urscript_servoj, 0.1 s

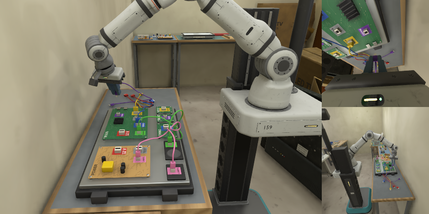R joints 91 46 82 -30 66 -56, -54 -593 130, -46 16 -87, -33 -95 -1, 13. Torso joints 551. Base. Camera 873 -448 468, -91 4 -41, 5 100 -1
servoj([1.5900, 0.8019, 1.4261, -0.5279, 1.1470, -0.9812])
rq_move(225)
set_torso([0.551])
set_base([0.000, 0.000, 0.0000])

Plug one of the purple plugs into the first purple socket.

servoj([1.4723, 0.7910, 1.5364, -0.7694, 1.1324, -0.9156])
rq_move(255)
set_base([0.000, 0.000, -0.0002])
